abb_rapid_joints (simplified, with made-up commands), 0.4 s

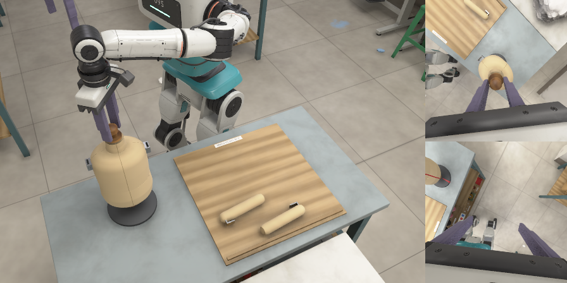R joints 142 31 -113 91 -47 97 -127, 411 -158 428, 0 0 -100, 0 -100 0, 128. L joints 118 33 -105 59 -71 103 145, 564 292 358, 0 0 -100, 87 50 0, 41. Torso joints 379. Base. Camera 865 951 1078, -47 -46 -75, -70 71 0
T_ROB_R: MoveAbsJ [142.5,31.3,-113.1,91.3,-46.7,97.2,-126.6], v10, fine, tool0;
T_ROB_R: g_MoveTo 128.0;
T_ROB_L: MoveAbsJ [117.8,33.5,-104.8,59.1,-71.0,102.6,144.6], v10, fine, tool0;
T_ROB_L: g_MoveTo 40.6;
Set_torso [378.9];
Set_base [0.0,0.0,0.0];

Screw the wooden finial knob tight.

T_ROB_R: MoveAbsJ [142.4,31.2,-113.1,91.2,-46.7,97.1,-126.6], v10, fine, tool0;
T_ROB_L: MoveAbsJ [117.9,33.4,-105.2,58.9,-70.7,102.5,141.3], v10, fine, tool0;
T_ROB_L: g_MoveTo 0.7;
